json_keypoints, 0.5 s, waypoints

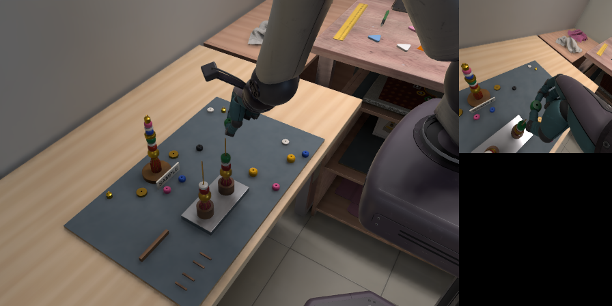R 474 35 958, 28 19 -94, 55 -83 0, 8, tips 18 30 106, 18 62 108, 6 45 63, -10 43 56, -22 42 51. Base. Camera 60 566 1512, 45 -58 -68, -79 -61 -1
{"arm": {"points": [440.9, 12.5, 1071.4, 466.4, 46.8, 958.4, 482.1, 23.0, 958.3], "thumb": [17.6, 30.3, 106.3], "index": [17.7, 62.4, 108.2], "middle": [6.4, 45.2, 63.0], "ring": [-10.5, 43.0, 55.7], "little": [-22.0, 42.0, 50.8]}, "base": [0.0, 0.0, 0.000]}

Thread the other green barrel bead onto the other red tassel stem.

{"arm": {"points": [416.4, 109.0, 1065.8, 444.3, 139.8, 952.8, 455.4, 123.1, 952.7], "thumb": [17.8, 34.9, 103.9], "index": [18.9, 55.4, 105.1], "middle": [6.4, 44.9, 62.9], "ring": [-10.2, 42.5, 55.8], "little": [-21.4, 41.2, 51.0]}, "base": [0.0, 0.2, 0.000]}
